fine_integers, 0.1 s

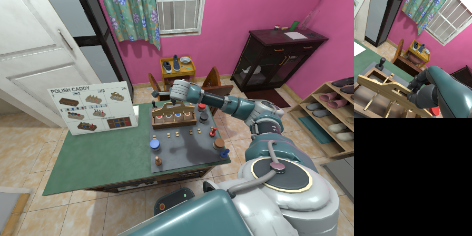R 558 -187 192, 6 1 -100, 96 -26 5, 0, tips 14 40 125, 24 54 126, 6 56 125, -10 42 56, -22 42 51. Base. Head -22 55. Camera 121 -32 701, 53 -21 -82, -38 -93 0
55756,-18670,19226,24730,18931,814,28,1425,3964,12475,2386,5432,12573,605,5552,12543,-976,4214,5645,-2193,4153,5102,0,0,0,-3851,9597

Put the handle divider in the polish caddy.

55744,-18630,18962,24935,18412,938,57,1664,5351,11946,2197,4690,12300,565,4949,12280,-984,4229,5635,-2130,4078,5158,-2,1,0,-3829,9603
